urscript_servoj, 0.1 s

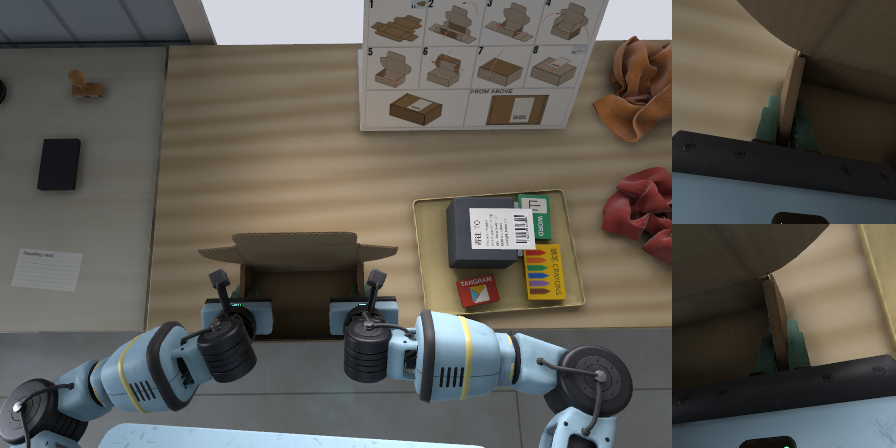R joints 109 30 -92 115 43 -85 87, 538 -89 34, 55 0 -83, 1 -100 1, 9. L joints 89 32 -69 117 35 -96 72, 537 121 34, 53 2 -84, 2 -100 -1, 14. Torso joints 344. Base. Camera 390 -44 1023, 27 0 -96, -1 -100 0
servoj([1.9014, 0.5218, -1.6028, 2.0082, 0.7543, -1.4915, 1.5260]) # right
rq_move(233) # right
servoj([1.5589, 0.5565, -1.2022, 2.0418, 0.6080, -1.6811, 1.2580]) # left
rq_move(223) # left
set_torso([0.344])
set_base([0.000, 0.000, 0.0000])

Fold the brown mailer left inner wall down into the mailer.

servoj([1.9016, 0.5214, -1.6031, 2.0085, 0.7536, -1.4925, 1.5258]) # right
rq_move(197) # right
set_base([0.000, 0.000, -0.0001])
